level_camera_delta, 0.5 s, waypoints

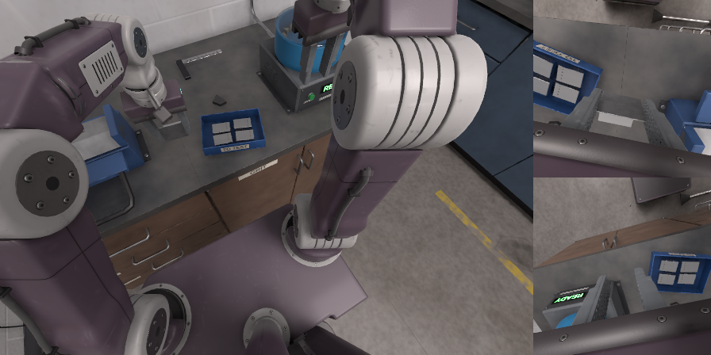R 102 324 422, 0 99 11, -89 5 -45, 38. L -239 461 375, -7 99 15, -93 -1 -36, 59. Camera 624, 0 89 46, 100 0 0

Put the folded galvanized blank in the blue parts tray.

R500500500500500500500 L626524581501520499492
